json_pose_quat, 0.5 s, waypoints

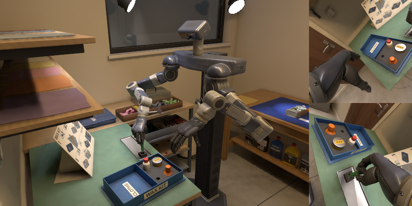R 430 -23 906, 0 0 -100, 79 61 0, 11, tips 15 33 124, 24 58 125, 7 59 125, -10 42 56, -22 41 51. L 417 360 1062, 0 0 -100, -94 33 0, 96, tips 15 12 123, 21 -106 124, 4 -106 125, -13 -107 122, -28 -104 102. Base. Camera 955 988 1576, -49 -80 -35, -85 53 -3
{"right": {"position": [0.430, -0.023, 0.906], "rotation": [0.000, 0.440, 0.898, 0.002], "gripper": 0.011, "thumb": [0.015, 0.033, 0.124], "index": [0.024, 0.058, 0.125], "middle": [0.007, 0.059, 0.125], "ring": [-0.010, 0.042, 0.056], "little": [-0.022, 0.041, 0.051]}, "left": {"position": [0.417, 0.360, 1.062], "rotation": [0.001, -0.577, 0.817, 0.000], "gripper": 0.096, "thumb": [0.015, 0.012, 0.123], "index": [0.021, -0.106, 0.124], "middle": [0.004, -0.106, 0.125], "ring": [-0.013, -0.107, 0.122], "little": [-0.028, -0.104, 0.102]}, "base": [0.000, 0.000, 0.000]}

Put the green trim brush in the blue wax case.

{"right": {"position": [0.433, -0.001, 0.986], "rotation": [0.000, 0.440, 0.898, 0.001], "gripper": 0.000, "thumb": [0.016, 0.043, 0.121], "index": [0.023, 0.053, 0.123], "middle": [0.006, 0.054, 0.123], "ring": [-0.010, 0.041, 0.057]}, "left": {"position": [0.418, 0.361, 1.062]}}
